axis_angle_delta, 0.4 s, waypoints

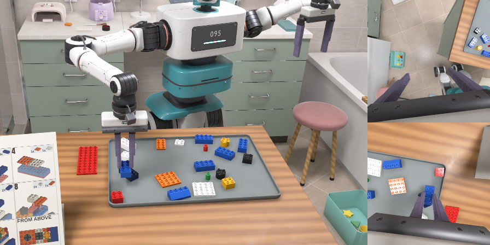R 456 -502 77, 0 0 -100, -34 -94 0, 25. L 364 288 297, 0 0 -100, 0 -100 0, 128. Base. Camera 1511 -936 838, -75 45 -48, 49 87 5

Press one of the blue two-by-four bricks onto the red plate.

right position: -11.0 -4.0 -1.0; rotation: 0.35 0.54 -0.76 0.9; gripper: 0.0
left position: 0.0 0.0 0.0
base: 0.0 0.0 0.0
